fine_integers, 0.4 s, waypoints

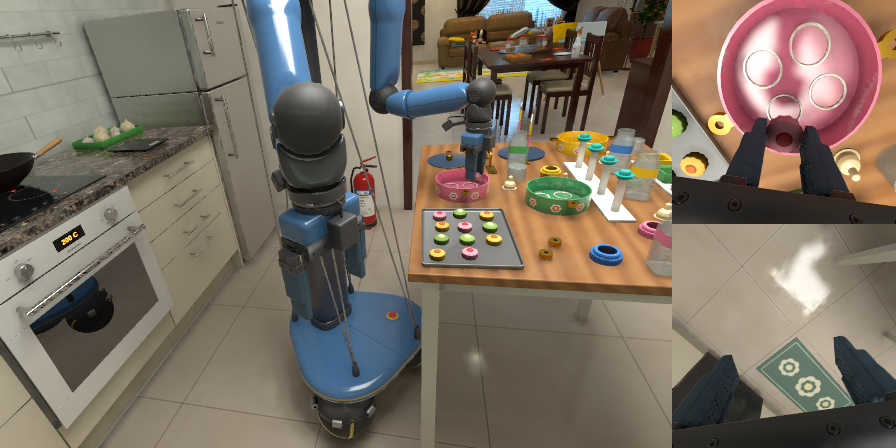R 491 -525 201, 0 0 -100, 0 100 0, 94. L 350 212 75, 0 0 -100, 6 100 0, 34. Base. Camera 800 -799 519, -63 61 -48, 73 68 -10
49113,-52488,20069,1,-31409,-1,9400,34976,21232,7455,-948,-31362,-13,3446,0,0,0

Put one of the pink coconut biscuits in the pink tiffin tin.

49100,-52484,20077,0,-31413,0,9400,34932,21328,3113,-945,-31355,-20,3340,-1,4,-1
